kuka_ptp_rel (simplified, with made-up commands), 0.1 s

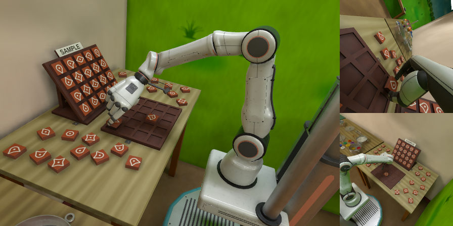R joints 12 9 112 39 68 -162, 614 54 53, 46 7 -88, 0 100 7, 26, tips 21 32 176, 21 97 178, 9 63 89, -15 60 80, -31 59 72. Torso joints 327. Base. Camera 229 711 602, 19 -82 -55, -94 -31 14

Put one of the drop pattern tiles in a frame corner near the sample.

PTP_REL {A1 -0.36, A2 -0.04, A3 0.56, A4 0.69, A5 -1.36, A6 0.32}
GRIP(11.5)
